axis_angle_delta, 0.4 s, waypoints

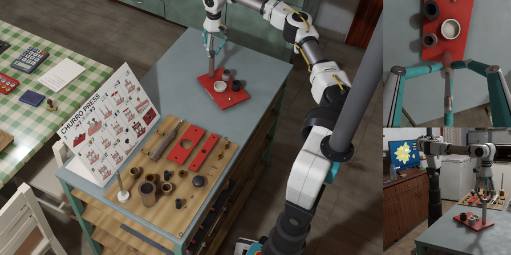R 626 -531 168, 0 0 -100, 80 61 0, 20, tips 0 -16 199, 16 5 199, -11 12 199. Base. Camera -22 767 1461, 31 -54 -78, -87 -50 0

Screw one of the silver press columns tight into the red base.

position: 0.0 0.1 0.1; rotation: -0.01 0.00 -1.00 17.0; gripper: 0.4; thumb: 0.0 1.6 -0.5; index: -2.5 0.1 -0.7; middle: 1.0 -2.4 -0.8
base: 0.0 0.0 0.0
